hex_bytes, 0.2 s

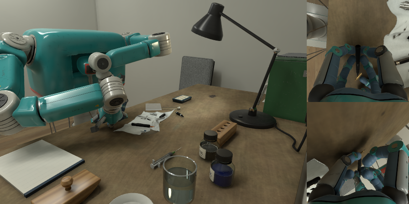R -171 305 686, -25 74 62, -27 -67 69, 6, tips 0 0 123, 19 0 91, 0 20 91, -19 0 91. L -144 282 764, 24 95 20, 93 -28 24, 15, tips 0 14 122, 14 0 122, 0 -14 122, -14 0 122. Camera 315, 0 31 95, 100 1 0

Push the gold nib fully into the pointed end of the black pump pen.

800800800800800800F278008008008008008008008008008008008007F480280C800800800FFF800800800800800800800800800800800800
